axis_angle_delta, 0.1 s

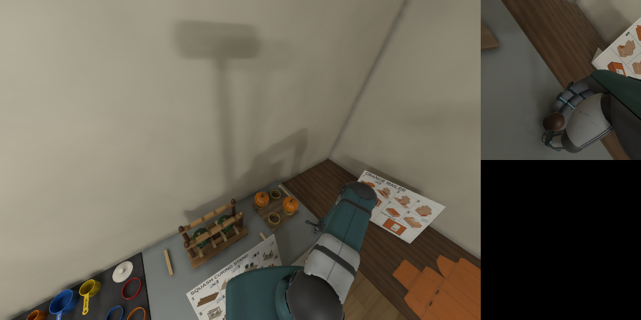R 428 -355 21, -5 5 -100, 70 -71 -7, 33, tips 15 23 124, 24 71 125, 7 71 125. Base. Camera 23 166 1033, 73 -6 -68, -8 -100 0

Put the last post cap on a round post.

position: 0.0 0.0 0.0; rotation: 0.51 -0.67 0.53 0.2; gripper: 2.6; thumb: 0.0 0.4 0.0; index: 0.0 -0.5 0.0; middle: 0.0 -0.5 0.0
base: 0.0 0.0 0.0
